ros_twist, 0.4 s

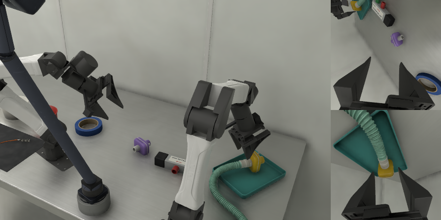R 438 -271 947, 31 -28 -91, 54 84 -8, 62. L 209 122 1057, 65 -35 -68, -37 63 -68, 75. Camera -454 -655 1672, 66 54 -52, 64 -77 1

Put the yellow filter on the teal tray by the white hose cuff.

right_twist: {linear: {x: -0.048, y: 0.026, z: 0.111}, angular: {x: 0.01, y: 0.03, z: 0.01}}
right_gripper: {position: 0.062}
left_twist: {linear: {x: 0.000, y: 0.000, z: 0.000}, angular: {x: 0.00, y: 0.00, z: 0.00}}
left_gripper: {position: 0.075}
